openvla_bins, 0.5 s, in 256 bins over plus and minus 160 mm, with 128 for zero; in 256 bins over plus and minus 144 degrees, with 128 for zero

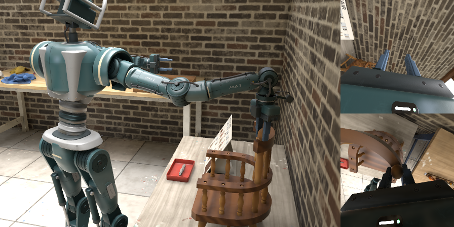R 324 78 1146, 0 95 32, 33 30 -89, 29. L 0 -286 1903, 96 9 -28, 0 -95 -32, 44. Base. Camera 965, 0 -95 -32

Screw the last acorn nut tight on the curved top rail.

128 128 128 128 75 110 93 128 128 128 128 128 128 102 128 128 128
